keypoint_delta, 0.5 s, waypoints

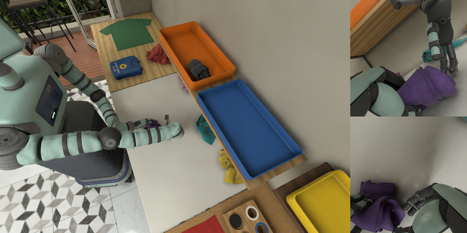R -87 872 393, -83 53 16, 55 81 21, 31, tips 12 18 105, 18 61 106, 4 61 106. L -138 893 452, 55 82 15, -66 54 -52, 14, tips 12 -28 103, 18 -54 105, 4 -55 105. Base. Camera 1696, 1 86 51, 100 -1 0

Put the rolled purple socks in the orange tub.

R493472470513530497530525503t501498500i500501500m500501500 L501495503507495503490511489t501488496i499510497m500505498
